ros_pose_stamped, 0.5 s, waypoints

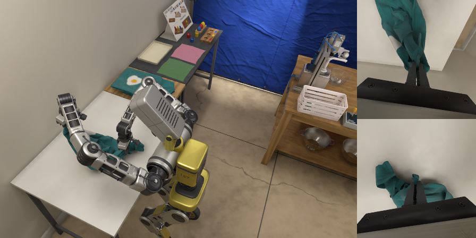R 343 -17 92, 0 0 -100, -19 98 0, 4. L 569 121 336, 18 -1 -98, 10 100 1, 4. Base. Camera -274 738 1385, 25 -64 -73, -91 -41 4
right_pose: {position: {x: 0.3428, y: -0.0168, z: 0.0917}, orientation: {x: -0.096, y: 0.995, z: 0.000, w: 0.001}}
right_gripper: {position: 0.0040}
left_pose: {position: {x: 0.5691, y: 0.1213, z: 0.3362}, orientation: {x: 0.049, y: 0.995, z: 0.002, w: 0.090}}
left_gripper: {position: 0.0044}
base: {forward: 0.0000, left: 0.0000, turn_left: 0.000}

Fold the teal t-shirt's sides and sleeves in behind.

right_pose: {position: {x: 0.3414, y: -0.0447, z: 0.1540}, orientation: {x: -0.199, y: 0.980, z: -0.001, w: 0.001}}
right_gripper: {position: 0.0000}
left_pose: {position: {x: 0.5456, y: 0.1550, z: 0.3495}, orientation: {x: 0.075, y: 0.994, z: 0.004, w: 0.078}}
left_gripper: {position: 0.0000}
base: {forward: -0.0003, left: 0.0000, turn_left: 0.000}
